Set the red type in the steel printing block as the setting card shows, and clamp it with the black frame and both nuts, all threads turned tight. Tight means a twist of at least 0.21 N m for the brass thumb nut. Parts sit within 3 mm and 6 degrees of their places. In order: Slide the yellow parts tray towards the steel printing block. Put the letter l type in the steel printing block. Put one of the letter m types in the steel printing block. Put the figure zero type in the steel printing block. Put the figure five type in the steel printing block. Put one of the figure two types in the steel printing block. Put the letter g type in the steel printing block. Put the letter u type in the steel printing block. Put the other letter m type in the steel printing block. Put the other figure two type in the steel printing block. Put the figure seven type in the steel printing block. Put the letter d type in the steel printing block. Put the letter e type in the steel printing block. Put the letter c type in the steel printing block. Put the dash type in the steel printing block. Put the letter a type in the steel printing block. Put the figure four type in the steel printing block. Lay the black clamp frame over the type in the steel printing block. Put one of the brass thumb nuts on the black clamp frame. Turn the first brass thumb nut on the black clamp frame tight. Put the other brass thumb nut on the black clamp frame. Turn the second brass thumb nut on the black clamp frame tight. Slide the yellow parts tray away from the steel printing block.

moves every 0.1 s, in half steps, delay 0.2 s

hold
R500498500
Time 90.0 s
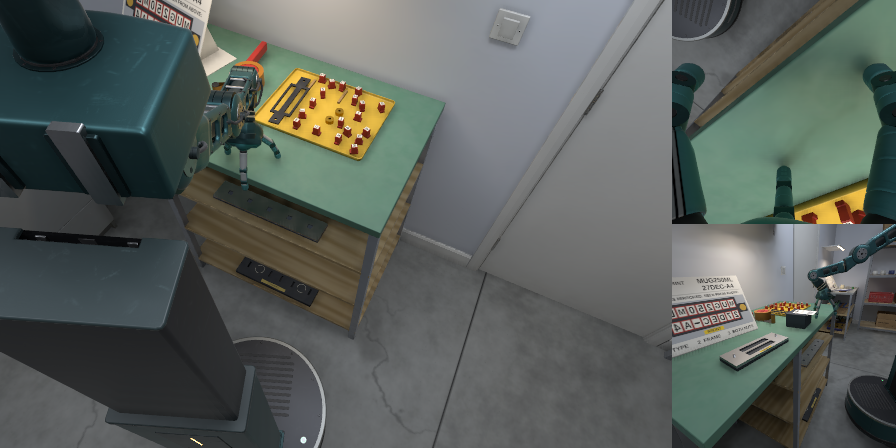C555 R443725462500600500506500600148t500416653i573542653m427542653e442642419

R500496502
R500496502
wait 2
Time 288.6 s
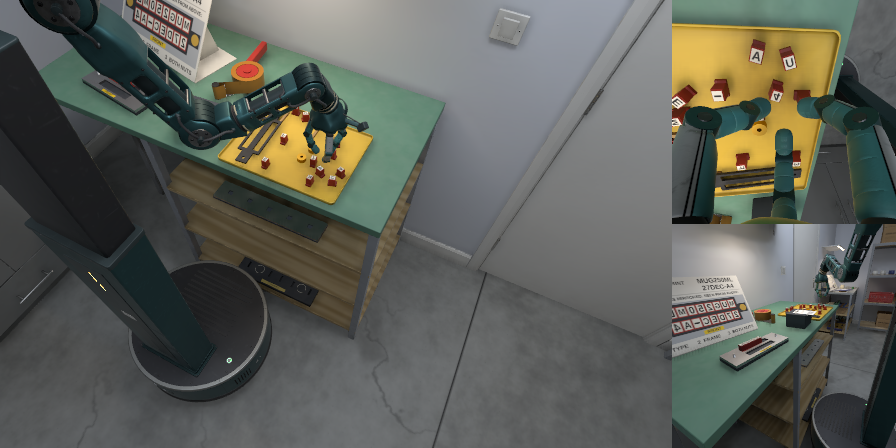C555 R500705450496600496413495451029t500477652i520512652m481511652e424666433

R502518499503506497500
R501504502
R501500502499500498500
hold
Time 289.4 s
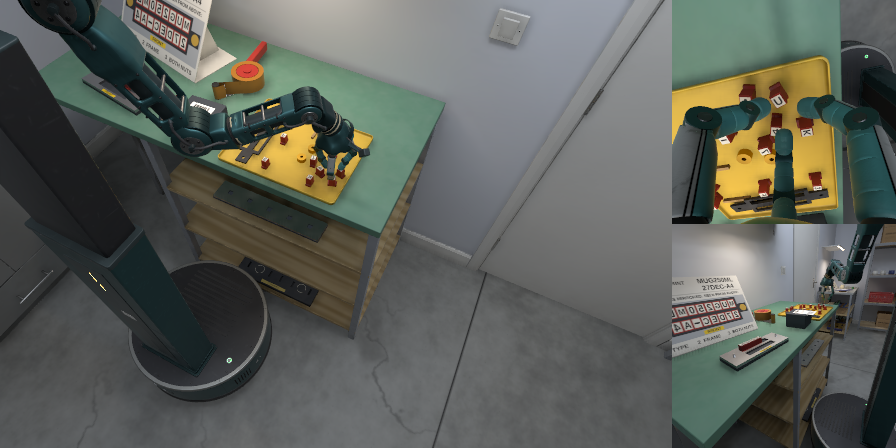C555 R502710446500600500407500463029t500477652i520512652m481511652e422667432

hold
R499520503
R499540503
R500544500500498500500
R500538500
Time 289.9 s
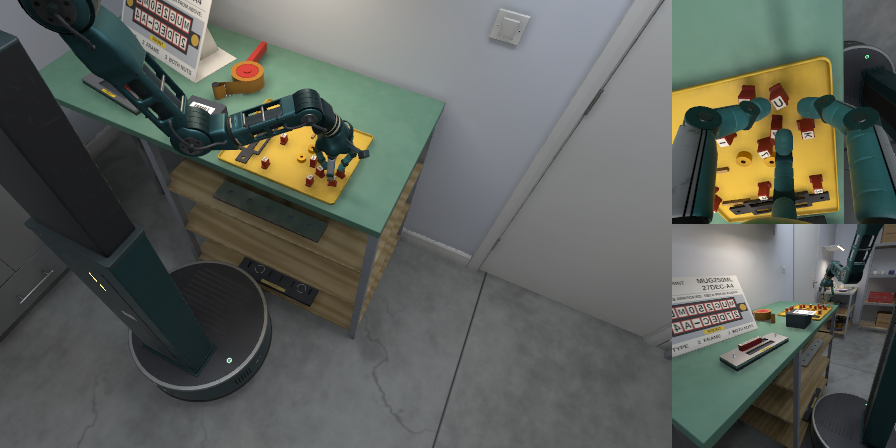C555 R502716447500600500407500463029t500477652i520512652m481511652e421668432

R500532500
R500526500500500500500
R498514501
hold
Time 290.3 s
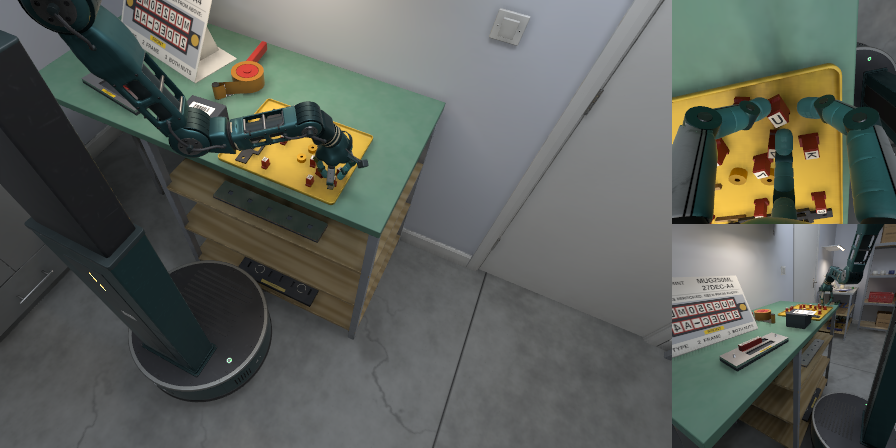C555 R502722447500600500407500462029t500477652i520512652m481511652e420668432

hold
hold
Rt500506500i495497500m504498500
Rt500511500i491495500m508495500
Rt500503499i496498499m503498499
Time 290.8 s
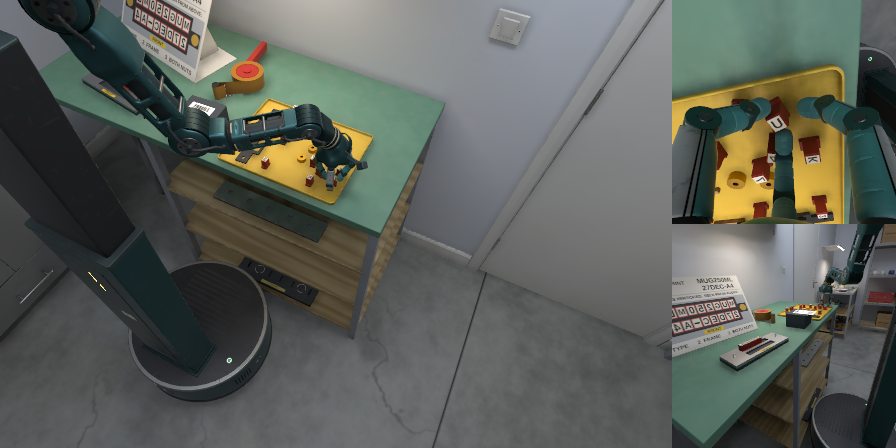C555 R502722447500600500407500462027t500478652i519511652m482511652e420668432

Rt500502498i496498498m504498498
R500492500t500504498i496498498m507496497
R500478500t500506498
R501460502497494499500i497498499
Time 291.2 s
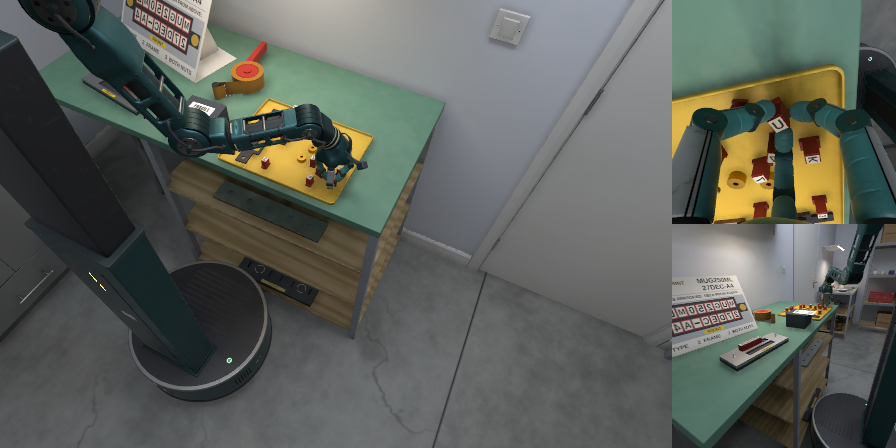C555 R502721447500600500407500462017t500482652i513507651m485509652e420668432

R497446503491486495500
R489448509478466490500
R477464516463442485500
R467476525457428481500
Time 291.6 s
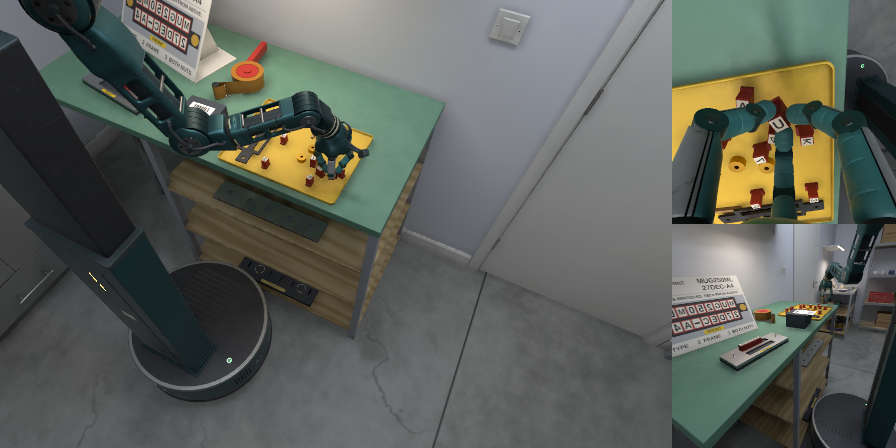C555 R501711447505600492413500450015t500482652i510506650m485509652e419668433

R459482531455422482500
R453484533456420484500
R449486535457420486500
R447488538457420486500
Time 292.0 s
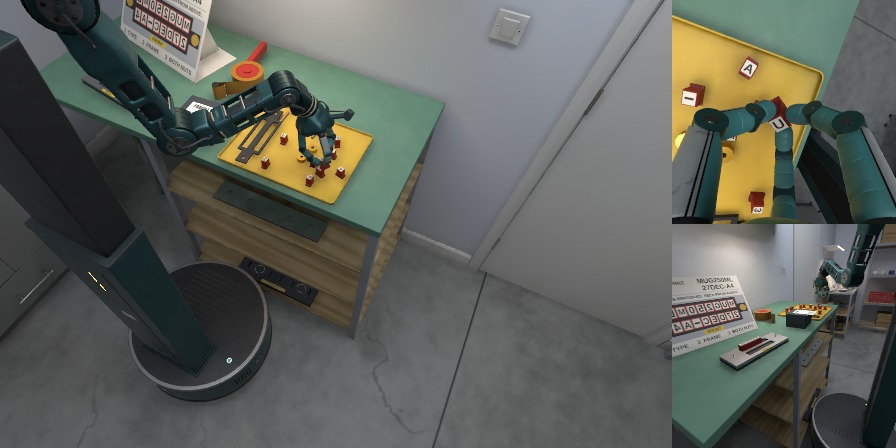C555 R493706453531590470454486412015t500482652i510506650m485509652e408672434

R443488539457420486500
R437490542460418487500
R434492543462418488500
R432492544462418488500
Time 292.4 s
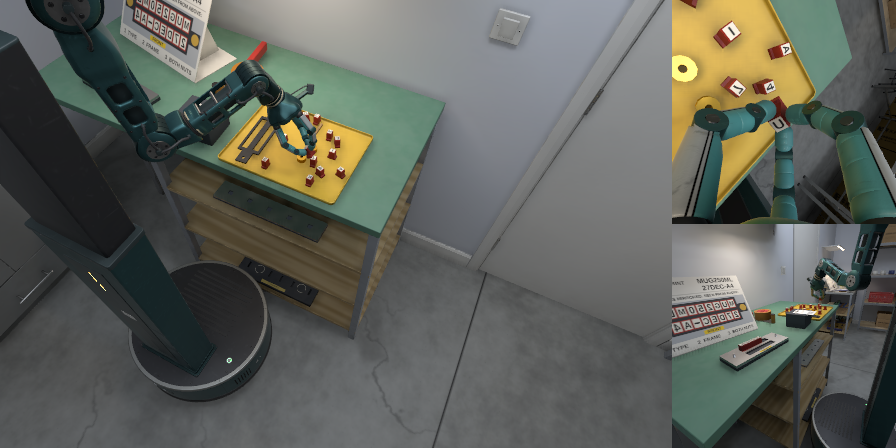C555 R481703462560575471509458410015t500482652i510506650m485509652e394674431

R430494545464416487500
R428494546467416488500
R426494547467414488500
R423494548469414487500
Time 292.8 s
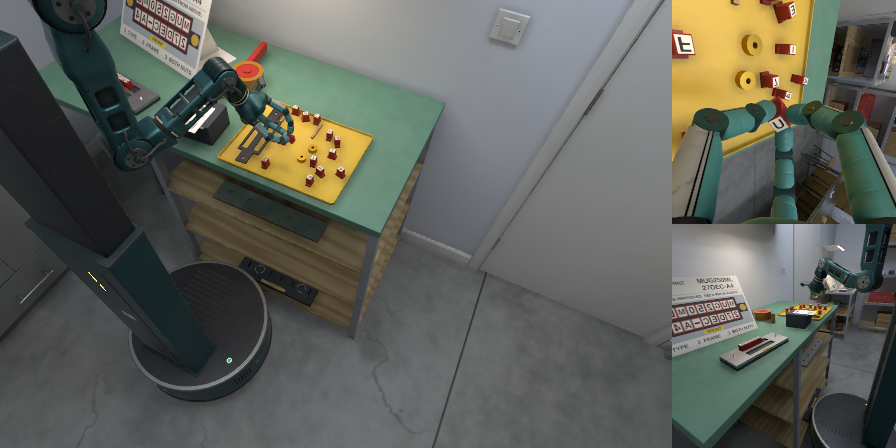C555 R466701473578563497551434445015t500482652i510506650m485509652e383674423

R421496549472414486500
R419496550473414483500
R417496550475412482500
R417496550477412482500
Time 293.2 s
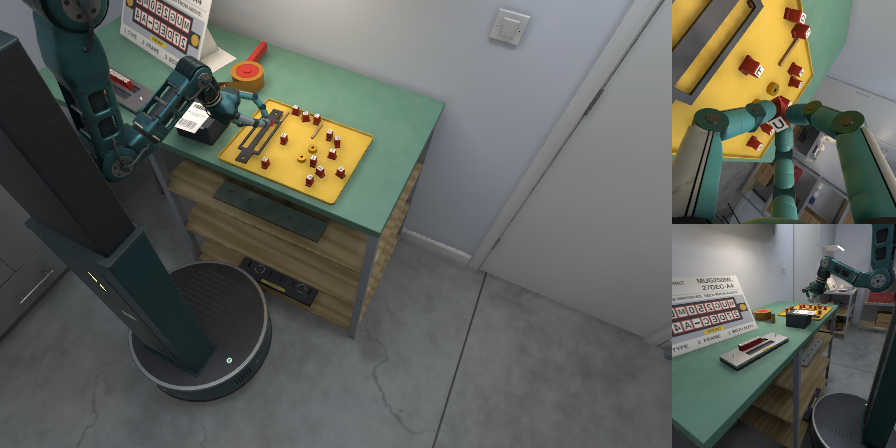C555 R446700486572556540559419508015t500482652i510506650m485509652e378672414

R415498551479412481500
R415496551481412480500
R413498550482412479500
R412498553486412478500
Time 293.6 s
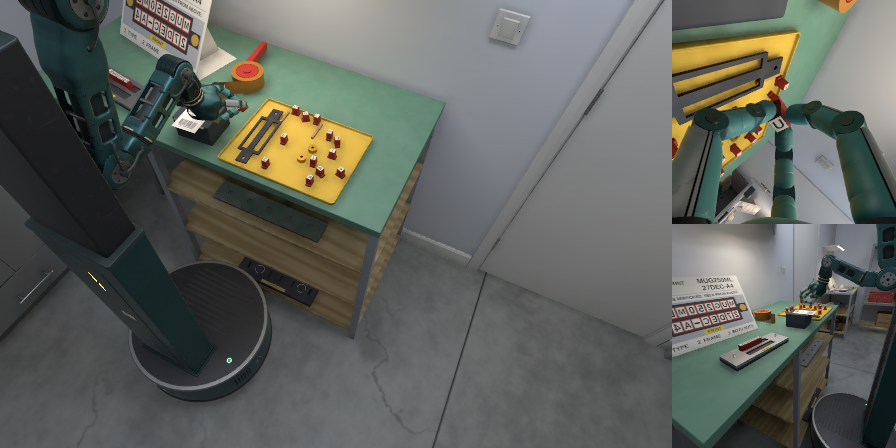C555 R428699496547556568531417547015t500482652i510506650m485509652e380671409

R409498552487410475500
R409498552491410473500
R411500551493412473500
R410500549495412472500
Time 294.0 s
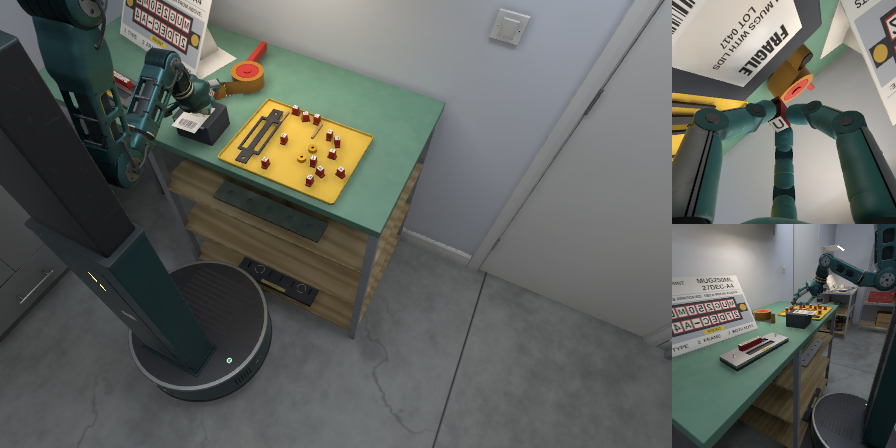C555 R407699508506558581477422558015t500482652i510506650m485509652e384672411

R410500549496412469500t500505499m505495498
R412500548497414467500m505495497
R413500546499414466500m506495497
R416502542500414465500m506495497
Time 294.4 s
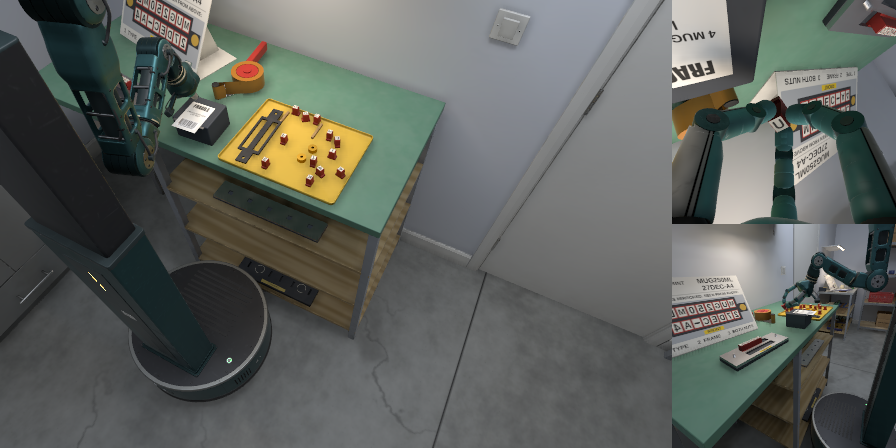C555 R386699519469565570429436529015t500482653i510506650m485509653e388674422

R418502542501416462500m505495497
R419502539501416461500m505495497
R422504537501416461500m505495497
R428506535502418458500m505495497
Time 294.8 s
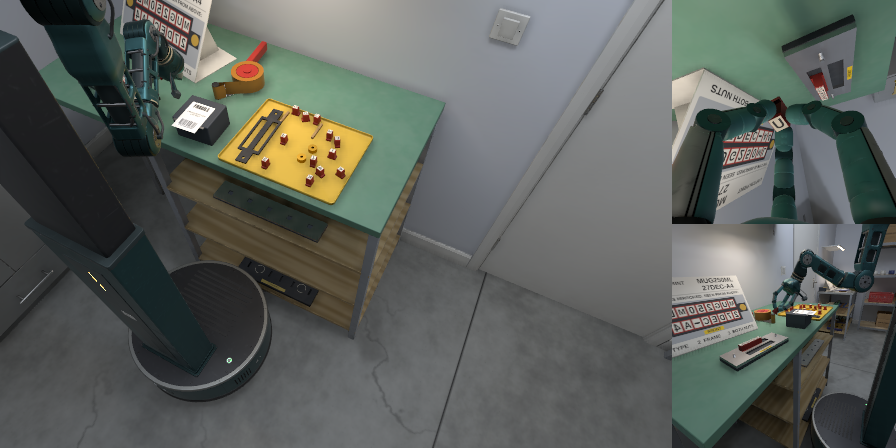C555 R367700527452577543412459475014t500482653i510506650m485509652e387674437

R431508532501420456500m505495497
R436510527500420454500m505495498
R443512524499420452500m505495498
R450514521499422452500m505495497
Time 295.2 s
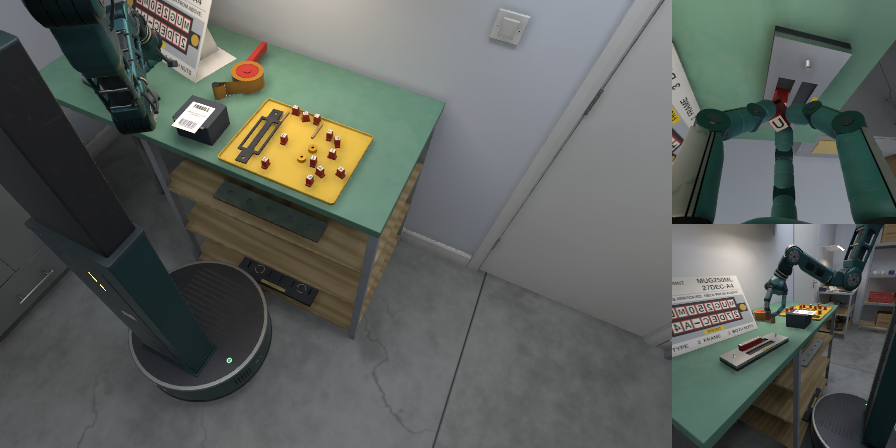C555 R352702534463592515435486425014t500482653i510506650m485509652e381670453

R460516517499426452500m505495497
R471520513500438459500m505495497
R483528507499460472500m505495497
R494524501498480486500m505495497
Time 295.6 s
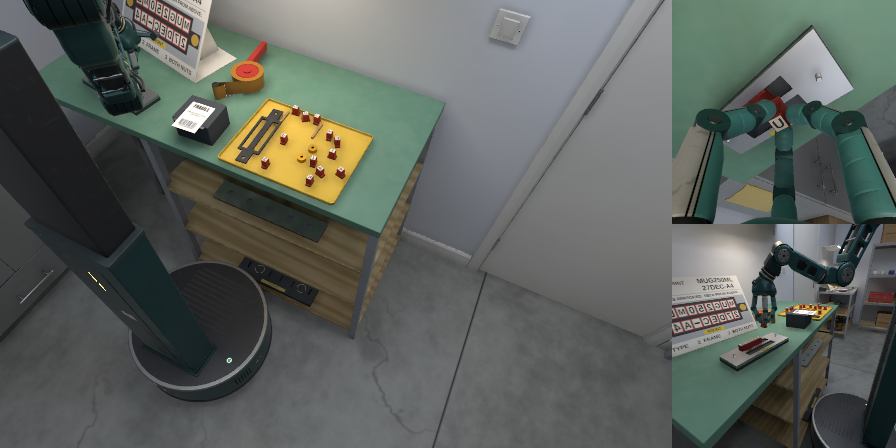C555 R343706537493600501482500402014t500482653i510506650m485509653e372665462

R500510500500492496500m505495497
R502502499m505495497
Rm505495497
R500500500m505495497
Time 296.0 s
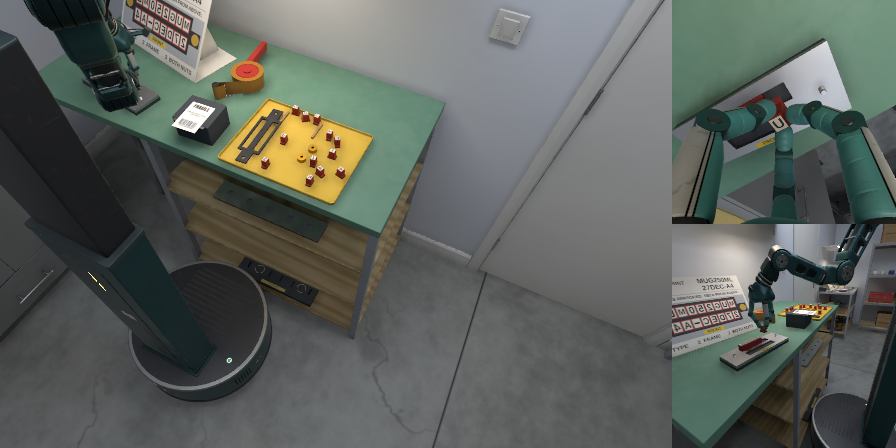C555 R343710538500600500492500400014t500482653i510506650m485509652e371665462

R493504503500502500500m504495497
R484514509499502498500m504495497
R483522512499502498500m504495498
R492528506m504495498
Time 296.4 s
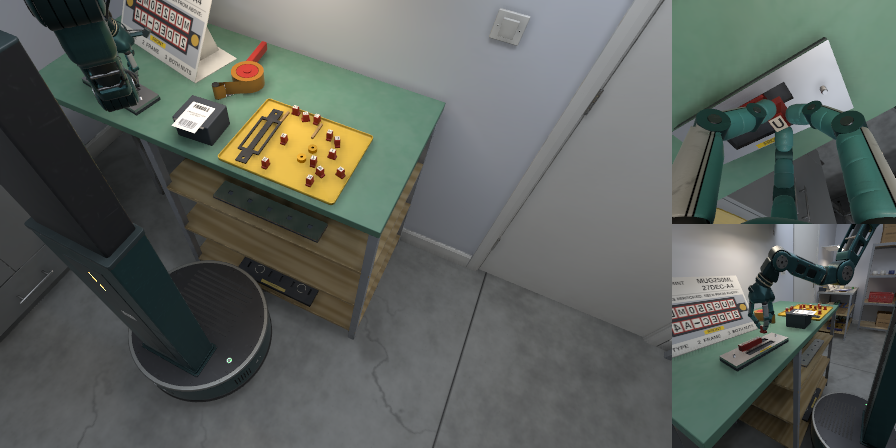C555 R341711538500600500491500400014t500482653i510506650m485509652e370664463

R498528501m504495498
R502526499m505494498
R502522499m505494498
R500516500m505494497
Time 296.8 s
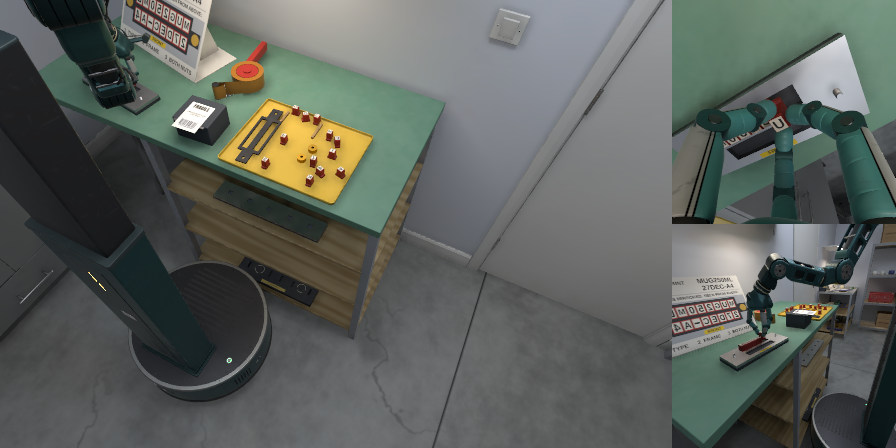C555 R340718539501600500490500400015t500483653i510506650m485509653e369664464

R498512501m505495497
R494506502m505495497
R497502503m504495497
Rm504495497
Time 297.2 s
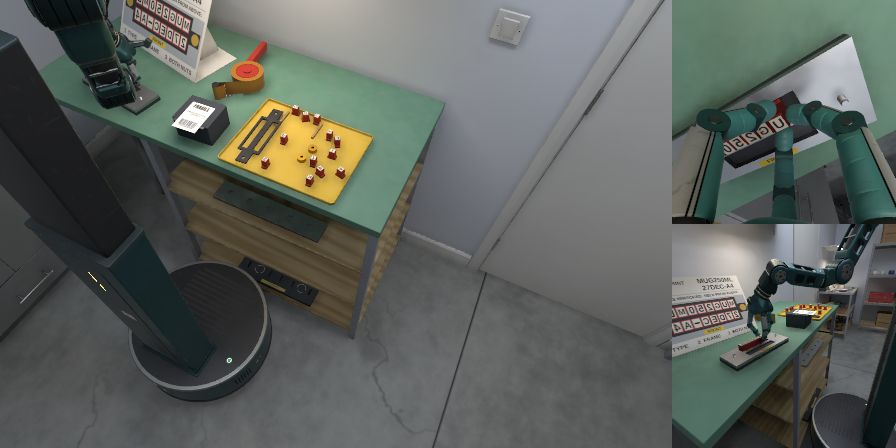C555 R340720539501600500490500400014t500482653i510506650m485509653e369664464

Rm504495498
R498500501m504495498
Rm504495498
Rt500503499m502497499
R497500499t500499500m500500499
Ri501501500m499501500
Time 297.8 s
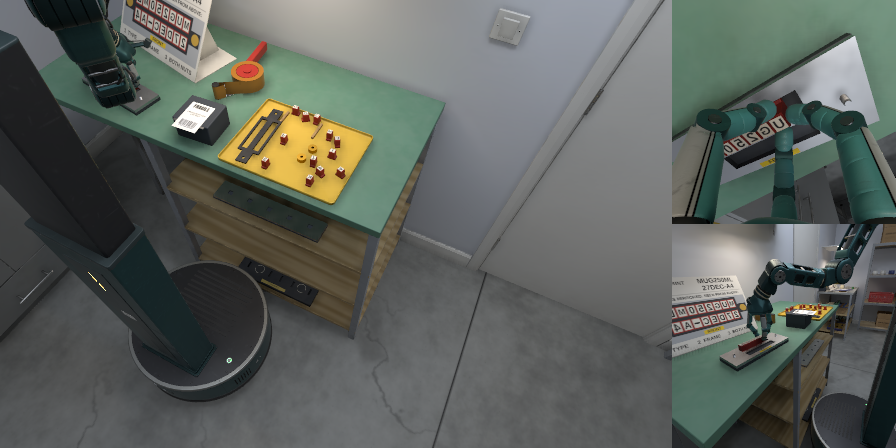C555 R340720540501600500490500400015t500482653i510506650m485509653e369663464

Rt500498500i502501500m498501500
Rt500498500i503502500m498501500
R499500498t500497500i503502500m497501500
Rm499501500
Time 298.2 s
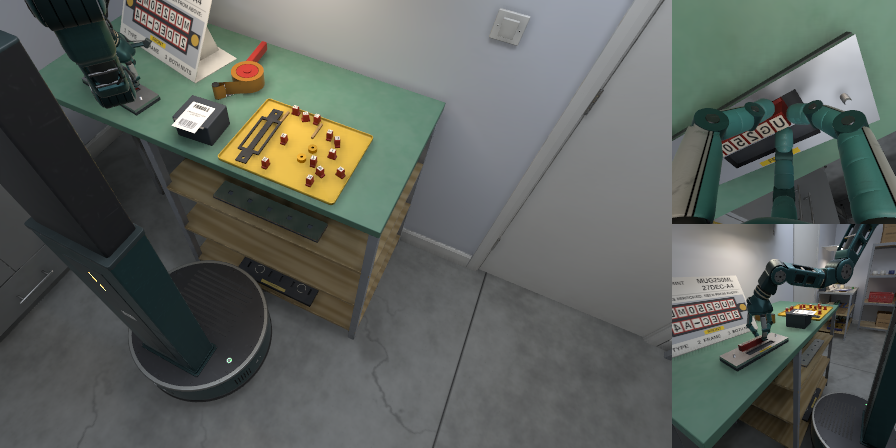C555 R339720540501600500490500400020t500479654i512507650m483510652e369663464

hold
Ri502501501
Rt500501499i503502501
R502500499i503502502
Ri503502502
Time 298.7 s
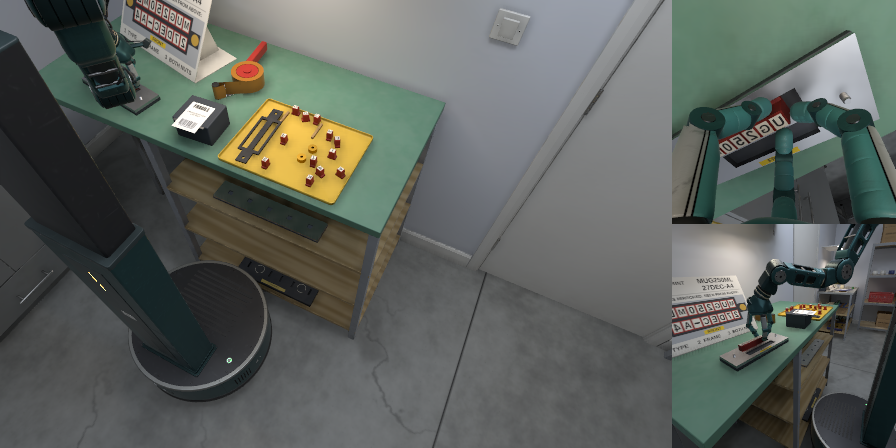C555 R339720539501600500490500400024t500478653i515508651m482511652e369664464

Ri502501501
hold
hold
R500484500t500498500i503502500m498501500
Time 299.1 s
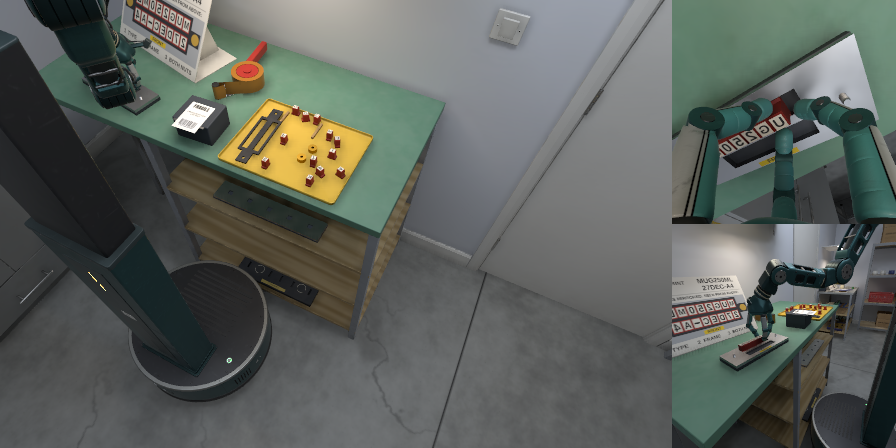C555 R339720539501600500490500400025t500479653i517510652m482511652e369664464

R504466500498502501500
R519446498496506502500t500498500m498501500
R543432493497512503500
R581442485493520503500
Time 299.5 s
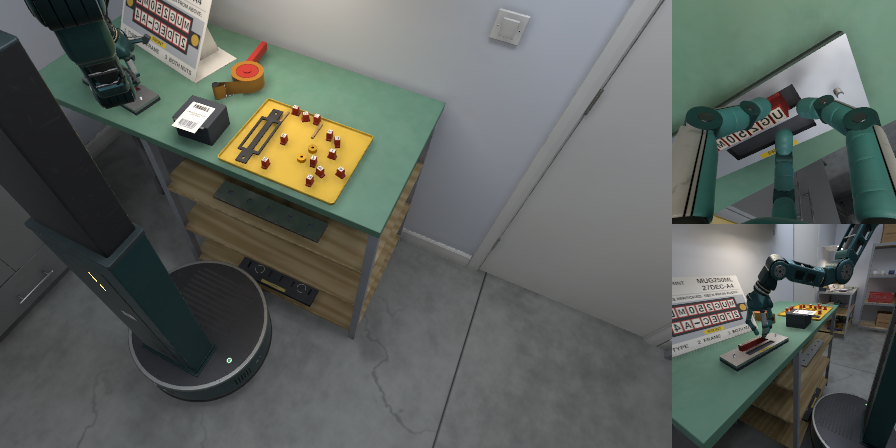C555 R341713539500600499488499401030t500477653i520512652m480512652e369664464

R613460480490528502500
R628474478488530498500
R630484477490530498500
R630490473491530495500
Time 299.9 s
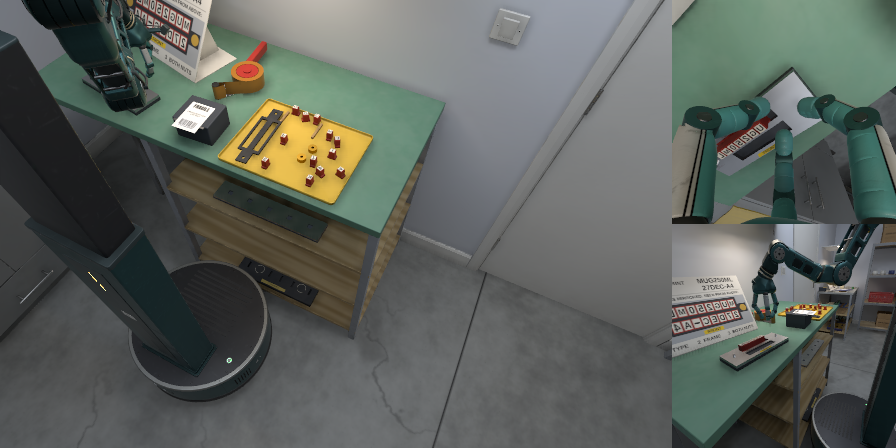C555 R363703535497600493470493405031t500476653i520512652m480512653e378666463

R629492471491530495500
R629494471491530495500
R628494469493532494500
R629496467495532493500
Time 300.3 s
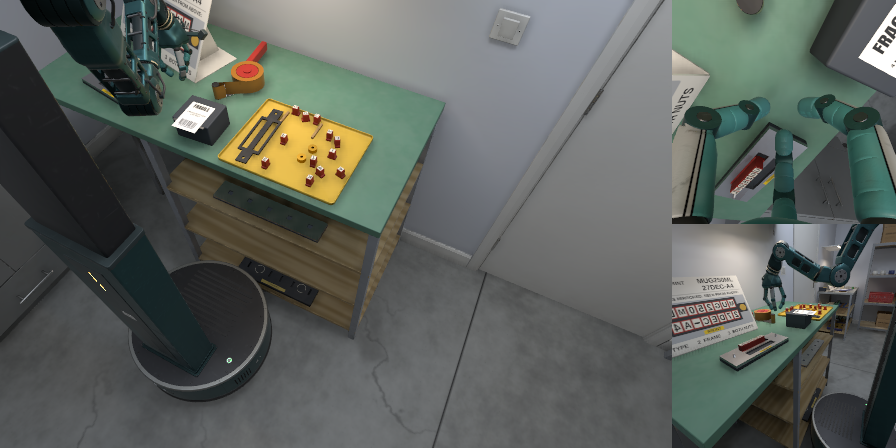C555 R391701529497599488449489415031t500476653i520512652m479512653e387668460

R629496467496530495500
R629496465496530495500
R626498464497530493500
R624500460499530492500
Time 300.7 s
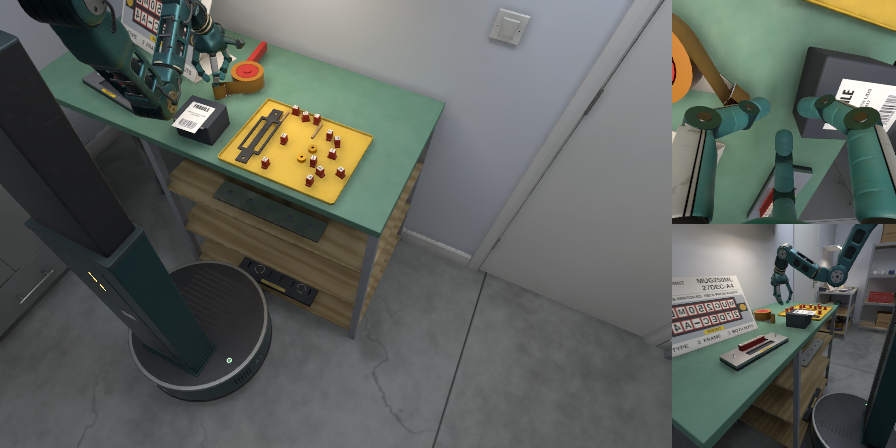C555 R420700522497599486430488430031t500476653i520512652m479512653e396668459

R624498460501528493500
R626498459503528492500
R625500458503528492500
R624502454503526492500
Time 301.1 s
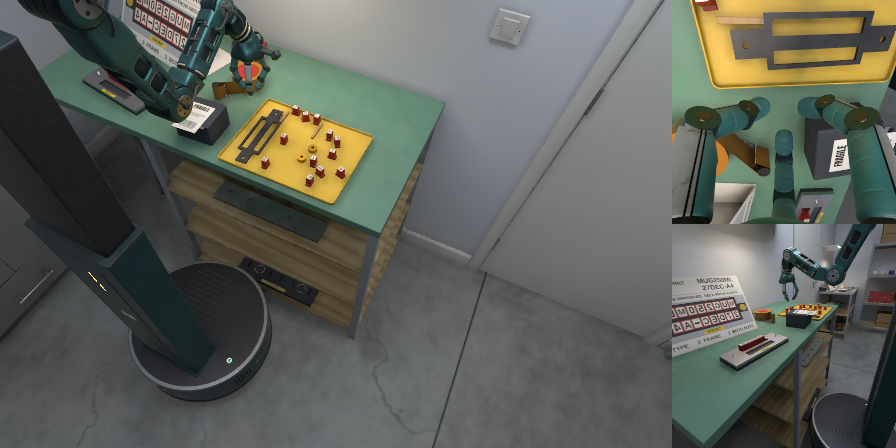C555 R451700511498599487414492450031t500476653i520512652m479512653e405667458

R624504454505524491500
R622508455508524492500
R621512453508524492500
R619520452508522494500
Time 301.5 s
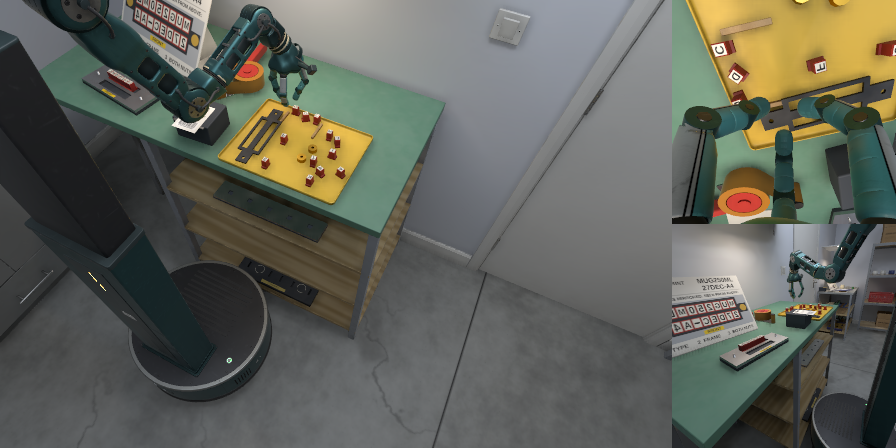C555 R475701502500600491406497465031t500476653i520512652m479512653e415665456

R609530456512520497500
R578542469511516500500
R545546483509510501500
R517530495
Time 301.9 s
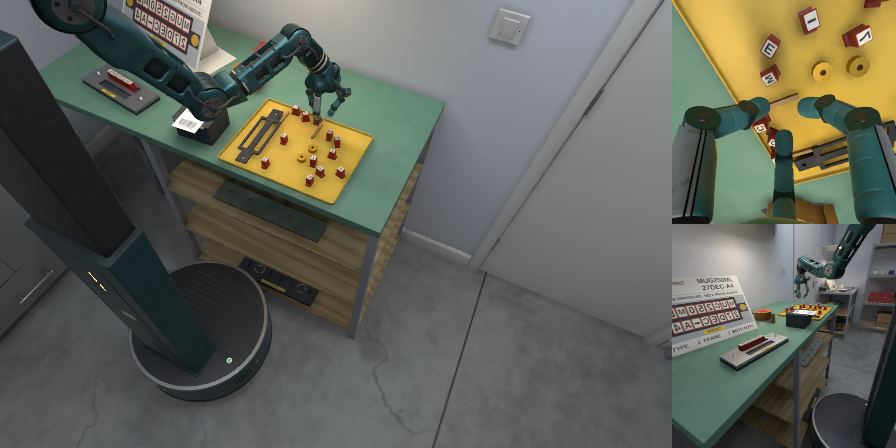C555 R499709493500600498402499480031t500476653i520512652m479512653e427661454

hold
hold
hold
hold
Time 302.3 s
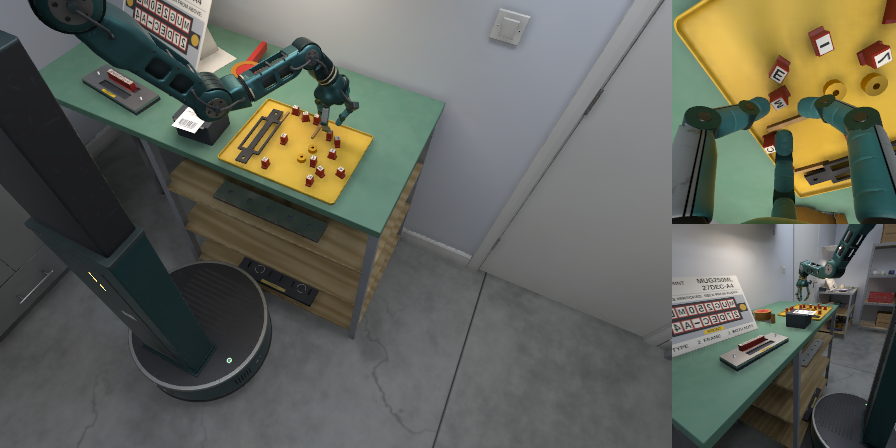C555 R500711492500600500402500481031t500476653i520512652m479512653e428660453

hold
R501522502501498502500
R499540503
R498540501500498500500
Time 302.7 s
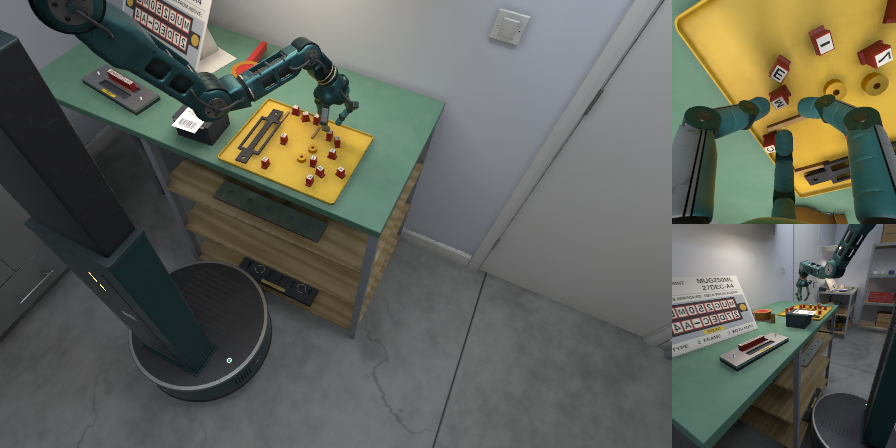C555 R500714493499600500402499480031t500476653i520512652m479512653e428660453

R498532501
R500528500
R500522500
R500512500
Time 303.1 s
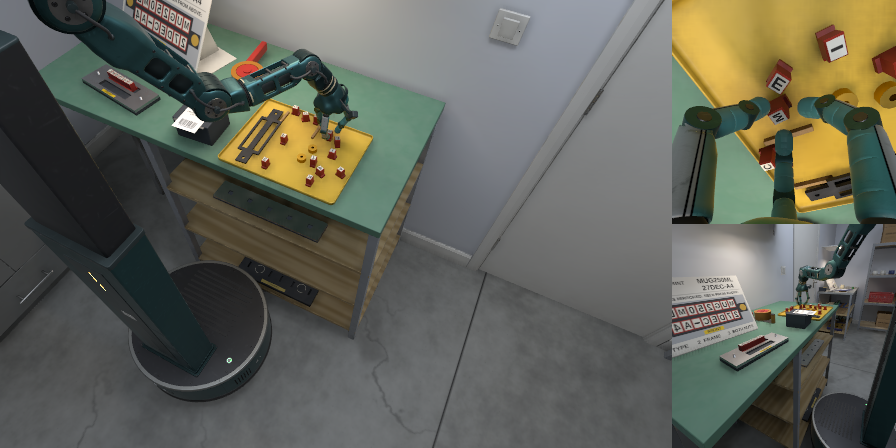C555 R500721493499600500402499479031t500476653i520512652m479512653e427660453

hold
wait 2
Rt500506500i496497500m505497500
Rt500512500i491495500m510494500
Rt500503499i497498499m504498499
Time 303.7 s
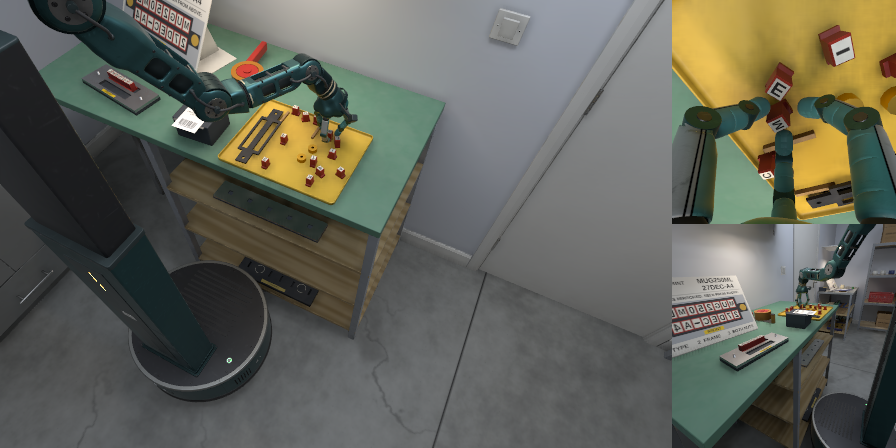C555 R500722493500600500402500479029t500478653i520511652m480511653e427660453

Rt500504498i494497498m506496497
Rt500505498i494497498m507496497
Rm505497498
R500492500
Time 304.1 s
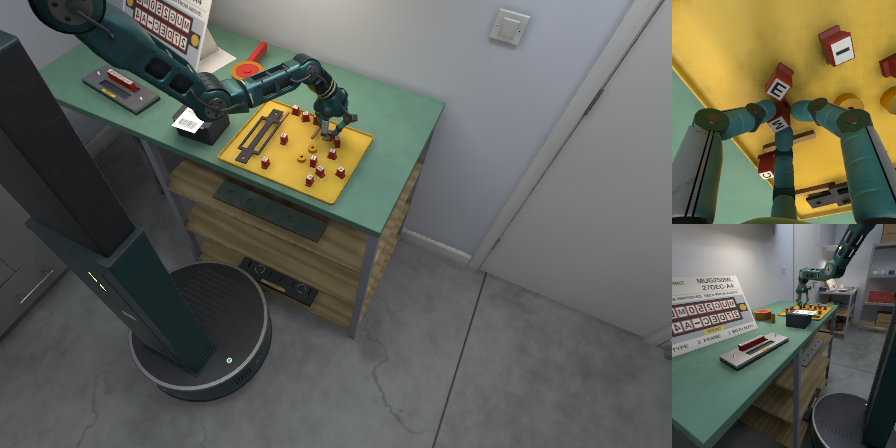C555 R500722493500600500402500479015t500483652i512507651m486508652e427660453

R500476500m505497498
R498454501500506500500
R496434502501518502500
R483432505500542504500
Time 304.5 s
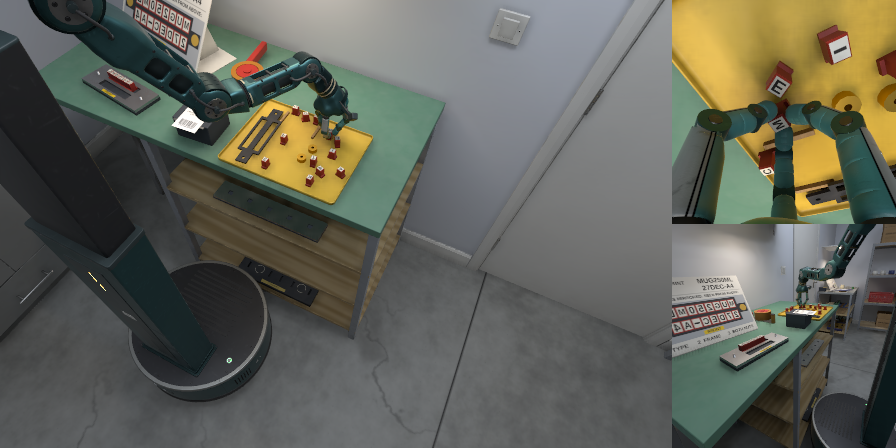C555 R500719493500600500402500480013t500484653i510506650m485508652e427661453

R462446512498572510500
R445466519498590510500
R436484523496594506500
R433504522494594502500
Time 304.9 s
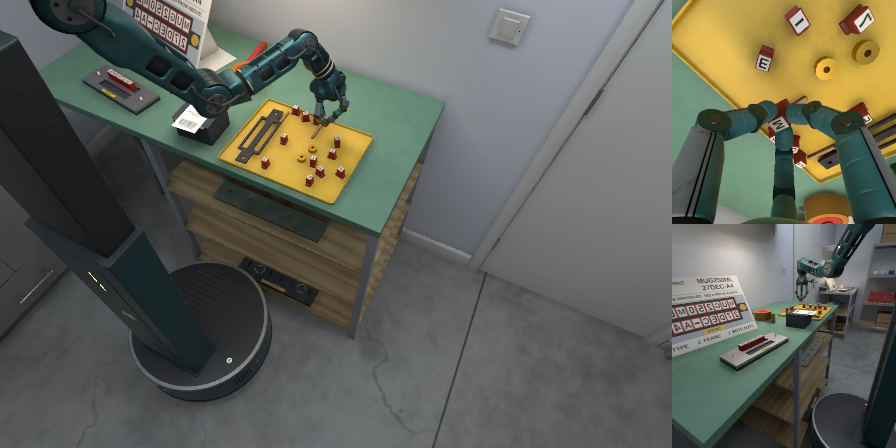C555 R492705495495600502404495529013t500484653i510506650m485508653e427658459

R436520518493594499500
R451532512494580496500
R472538505495556493500
R487530501496532495500
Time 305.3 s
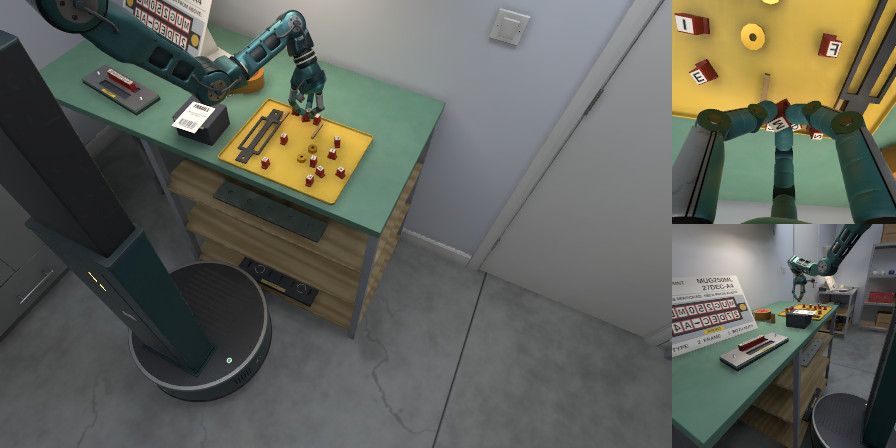C555 R479709499498600501443497582013t500484653i510506650m485508653e425656465

R496514500
R500504500500502500500
R500500500
hold
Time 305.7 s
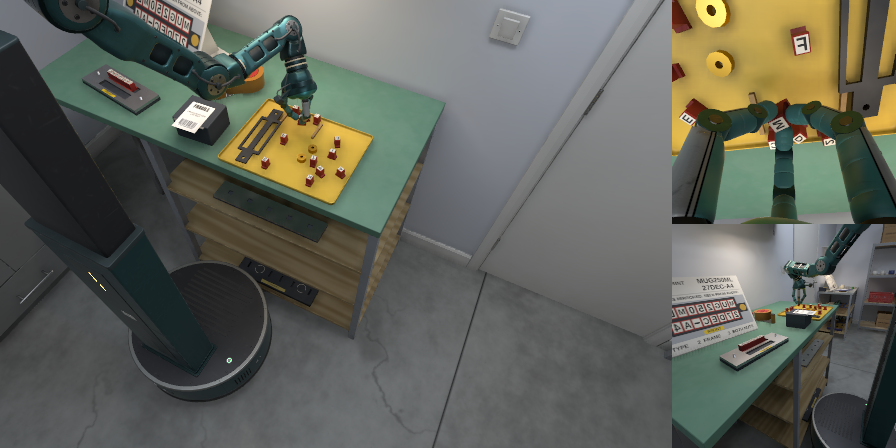C555 R478713499500600500455500589013t500484653i510506650m485508653e424656466

R498510501
R500530500498500501500
R500538500
R501536502
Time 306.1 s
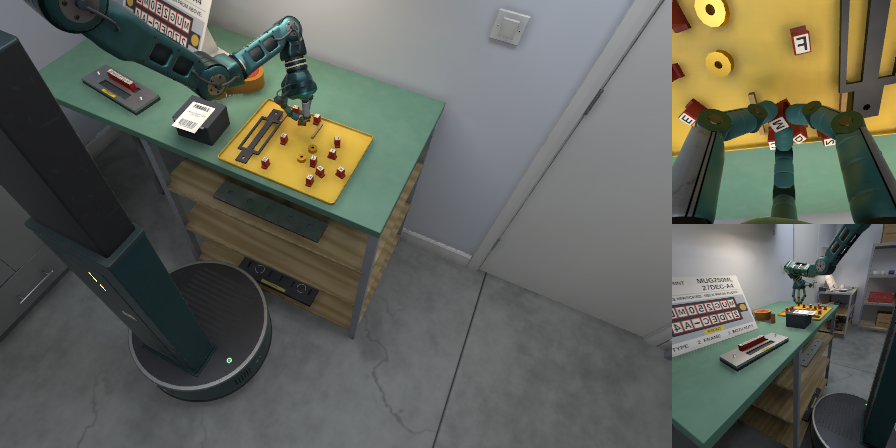C555 R477716499500600499455500589013t500484653i510506650m485508653e425655467

R501526502
R500518500
R499510498
R500504500
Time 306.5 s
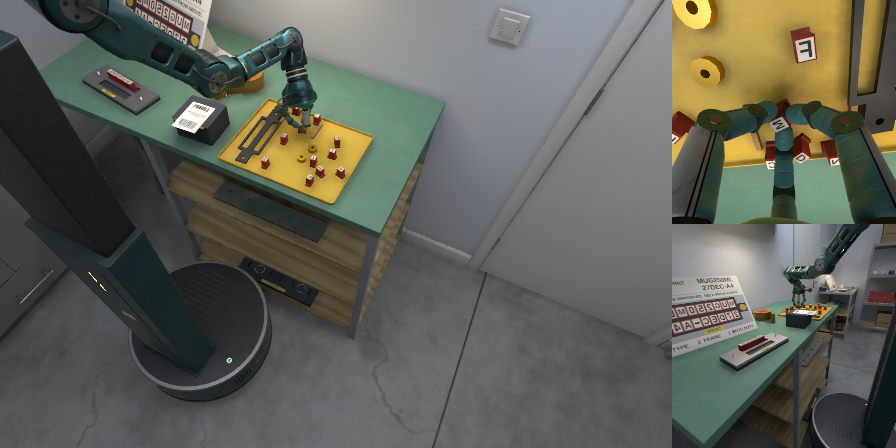C555 R477722499500600499455501589013t500484653i510506650m485508653e425655467

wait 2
Rt500502499i500499500m502498499
Rt500501500m500500501
Rt500499500i501501500m499501500
Rt500498500i502501500m499501500
Rt500498500i503502500m498501499
Rt500497500i503502500m497501500
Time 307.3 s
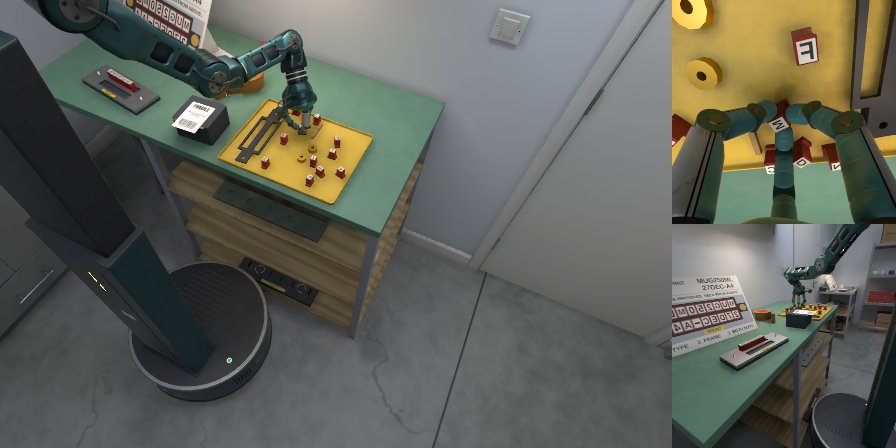C555 R477722499500600499455501589016t500482653i510506651m484509653e425655467

Rt500493500i508505501m494504500
Ri508505502m495503500
Rm497502500
Ri504502501
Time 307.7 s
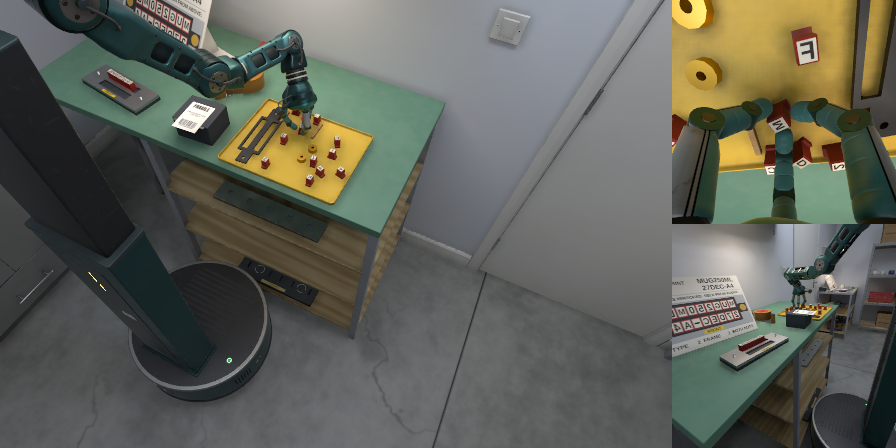C555 R477722499500600499455501589029t500476653i517510651m479512653e425655467

Rt500500499
hold
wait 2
R500486500t500502500i499499500m502499500
R500468500500502500500t500502499i496498498m504497498
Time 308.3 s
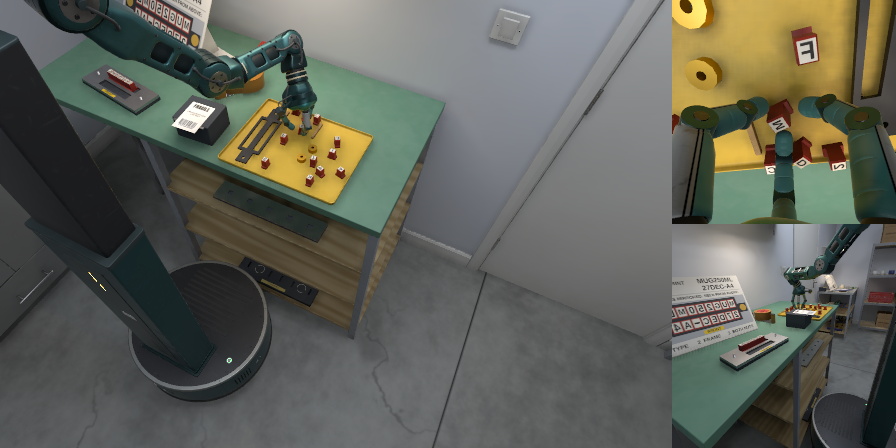C555 R477722499500600499455501589033t500475652i521512652m478512653e425655467

R500450500502504499500t500501500i499499500m501499500
R503440501506512498500t500501500i498499499m503498499
R511460506520536491500t500503500i497498499m504498499
R521488513537560484500t500499500i500500501m501500500
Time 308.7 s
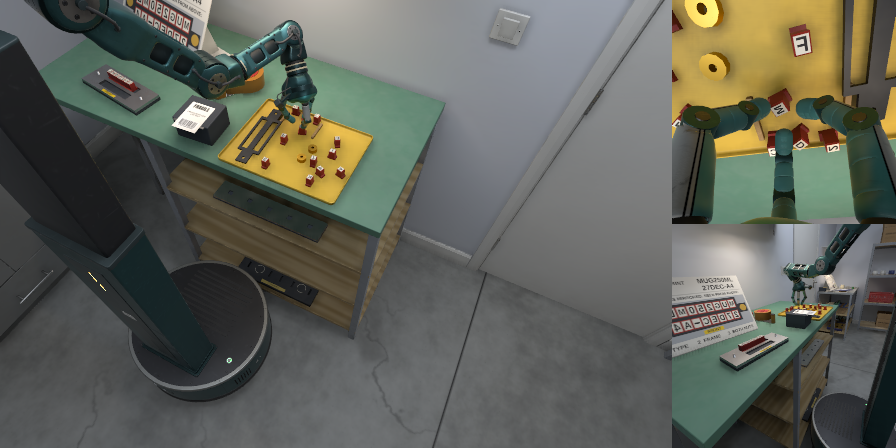C555 R478711500502600504463497593028t500477652i519511652m482511652e425656467

R527502517543572484500t500500501i502501501m498501501
R529502518543576484500m497502501
R526500515541578489500
R521498513539580494500
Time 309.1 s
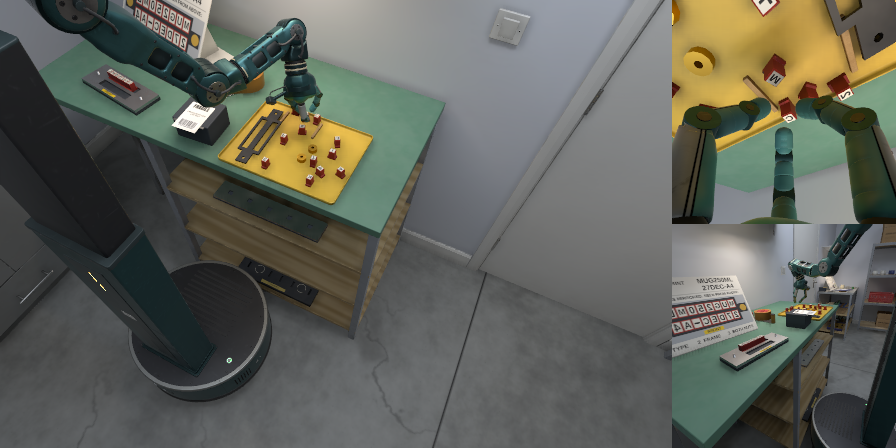C555 R484711504521594526507472596028t500477653i519511652m481511652e425658461

R512500508534580499500
R506498504532582504500
R502496499528584510500
R498498494526584515500
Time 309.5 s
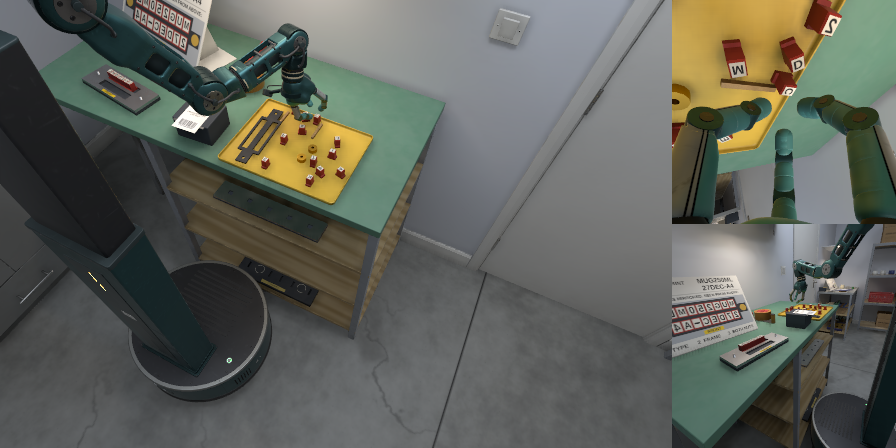C555 R487710506542586530563448558029t500478653i520512652m480511652e424661457

R491496489521582519500
R485494485517582525500
R482492484513582531500
R479492481510580535500
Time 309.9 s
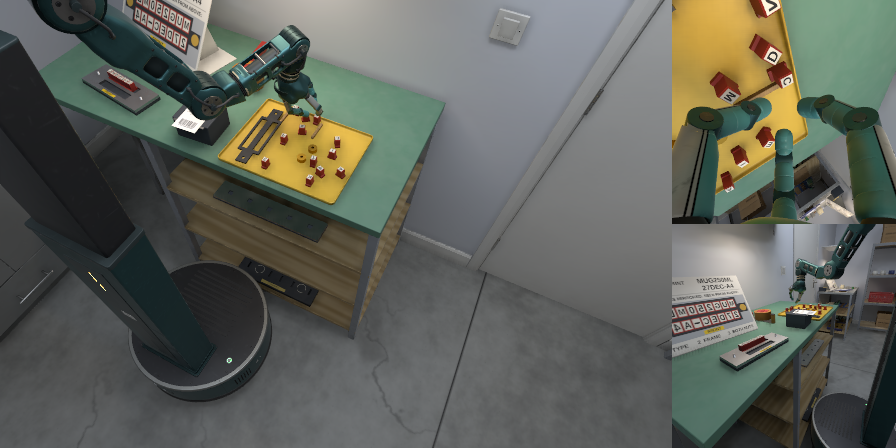C555 R485709503542589515590457500029t500478653i520512652m480511652e424661455

R477490477506576539500
R477492477503570542500
R484506483499548533500
R492520491499526518500
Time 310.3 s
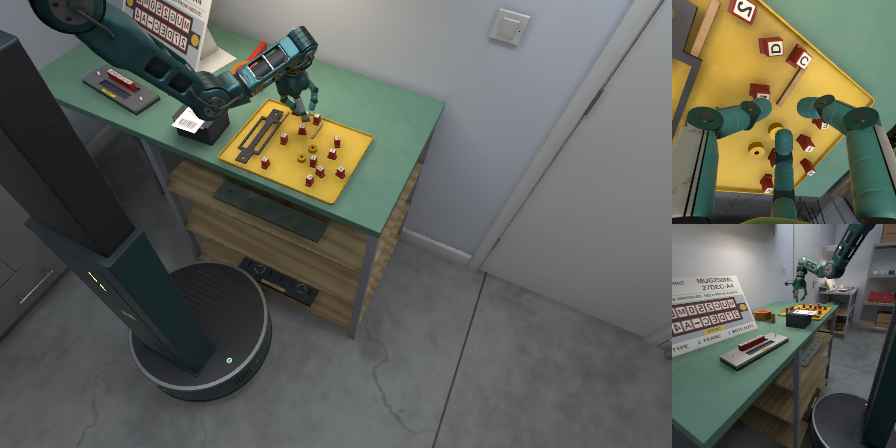C555 R480708499522598502586481453029t500478653i520512652m480511652e428660454

R497516497499510507500
hold
R500500500500500500500
R500500500
